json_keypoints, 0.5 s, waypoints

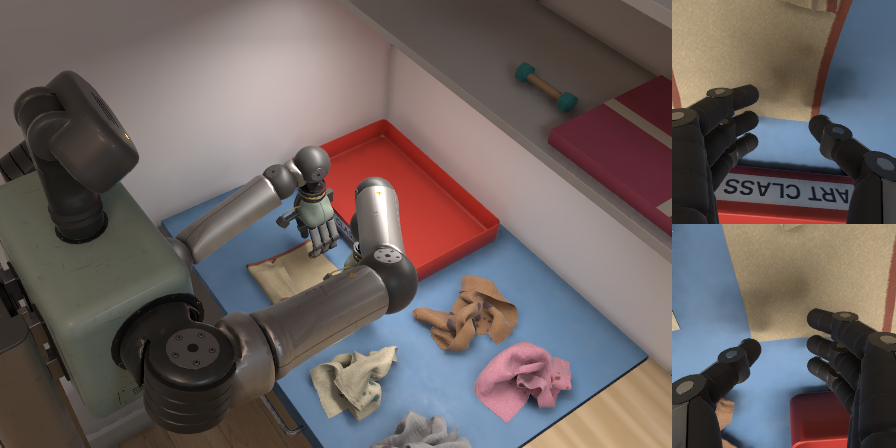R 563 15 40, -1 1 -100, 7 100 1, 37, tips 0 -28 145, 23 27 147, 0 27 147, -23 27 147. L 574 223 40, -1 0 -100, -2 100 0, 41, tips 0 30 145, 23 -29 146, 0 -29 147, -23 -29 146. Base. Camera -92 -763 1349, 41 55 -73, 81 -59 1
{"right": {"points": [564.1, 13.4, 159.8, 560.6, -13.8, 39.5, 564.9, 43.4, 40.1], "thumb": [0.0, -28.4, 145.0], "index": [23.0, 27.0, 146.9], "middle": [0.0, 26.6, 146.7], "ring": [-23.0, 27.0, 146.9]}, "left": {"points": [575.4, 222.3, 159.7, 573.2, 253.1, 39.8, 574.4, 191.9, 39.6], "thumb": [0.0, 30.0, 144.8], "index": [23.0, -28.6, 146.3], "middle": [0.0, -28.9, 146.6], "ring": [-23.0, -29.1, 146.4]}, "base": [0.0, 0.0, 0.000]}

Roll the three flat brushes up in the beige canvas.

{"right": {"points": [563.2, 14.2, 140.8, 559.8, -10.9, 20.0, 564.1, 46.5, 21.7], "thumb": [0.0, -28.5, 144.6], "index": [23.0, 27.1, 146.9], "middle": [0.0, 26.0, 146.6], "ring": [-23.0, 27.1, 146.8]}, "left": {"points": [579.2, 226.9, 140.6, 578.7, 254.2, 20.2, 577.4, 196.2, 21.0], "thumb": [0.0, 29.1, 144.6], "index": [23.0, -26.8, 146.4], "middle": [0.0, -26.9, 146.6], "ring": [-23.0, -27.3, 146.4]}}
